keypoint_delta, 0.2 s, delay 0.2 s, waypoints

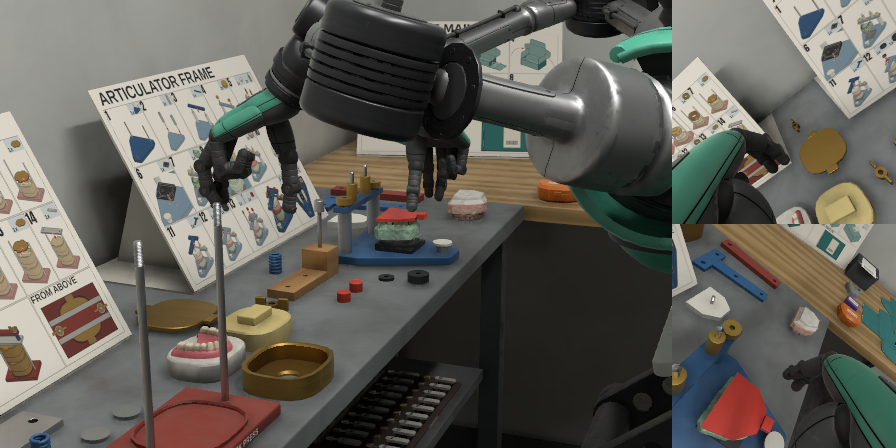R 121 385 1531, -8 100 -5, 35 7 94, 96, tips 16 -10 124, 23 105 125, 6 99 126, -10 40 66, -22 40 59. L -98 305 1213, 0 100 0, 92 0 -39, 73, tips 15 -3 125, 24 -91 126, 6 -91 125, -10 -40 66, -22 -39 60. Base. Camera 479, 0 27 96, 100 1 0

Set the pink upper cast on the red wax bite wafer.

R502499505t500499500i501500500m500507500r500500500l501500498 L501500500503500499495500502t500500500i500500500m500499500r500500500l500500500 B500500500
